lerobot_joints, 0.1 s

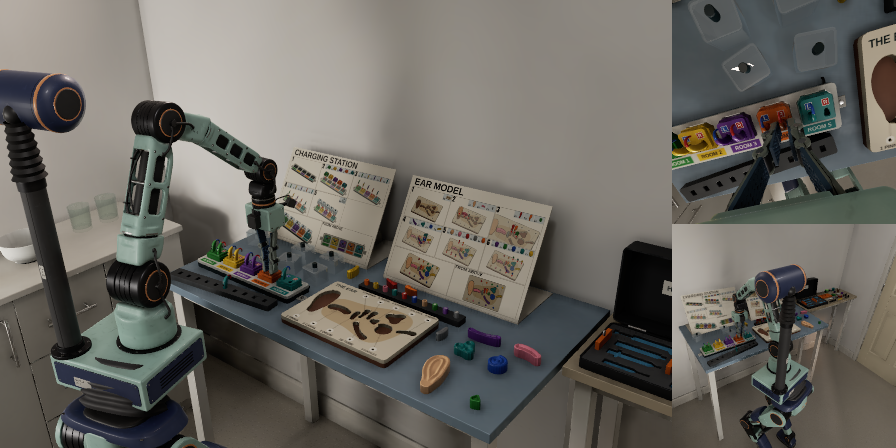R joints 2 17 -10 114 4 50 2, 447 -78 69, 0 0 -100, -28 -96 0, 13. Torso joints 289. Base. Camera -1003 -1048 935, 81 42 -40, 44 -90 -5
{"j1.pos": 1.9, "j2.pos": 16.9, "j3.pos": -10.2, "j4.pos": 113.5, "j5.pos": 4.1, "j6.pos": 50.1, "j7.pos": 1.7, "grip.pos": 10, "t1.pos": 289.2, "forward.pos": 0.0, "left.pos": 0.0, "turn_left.pos": 0.0}

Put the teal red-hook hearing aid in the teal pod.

{"j1.pos": 1.8, "j2.pos": 16.2, "j3.pos": -10.3, "j4.pos": 113.1, "j5.pos": 3.9, "j6.pos": 51.3, "j7.pos": 1.9, "grip.pos": 17, "t1.pos": 289.3, "forward.pos": 0.0, "left.pos": 0.0, "turn_left.pos": 0.0}
